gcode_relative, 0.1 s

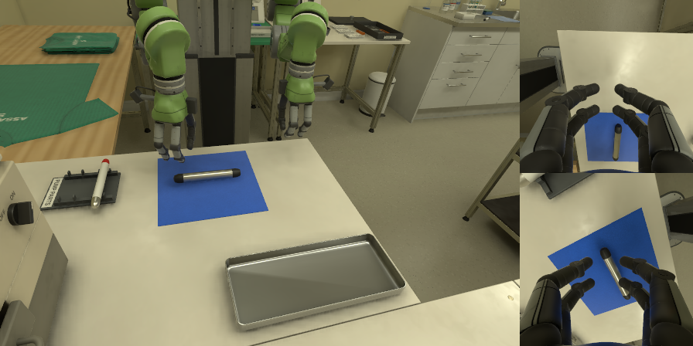R 442 -160 101, 0 0 -100, -92 40 0, 38, tips 18 -27 147, 18 27 147, -18 27 147, -18 -27 147. L 397 136 108, 0 0 -100, 100 1 0, 21, tips 18 19 147, 18 -18 146, -18 -18 146, -18 18 146. Base. Camera 1051 -143 516, -74 23 -63, 24 97 7

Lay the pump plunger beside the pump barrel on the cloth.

T1 G91 G1 X-0.1 Y-10.6 Z1.5 A-0.2 B0.1 C-4.1 S38.0
T2 G91 G1 X0.0 Y0.0 Z0.0 A0.0 B0.0 C0.0 S20.9
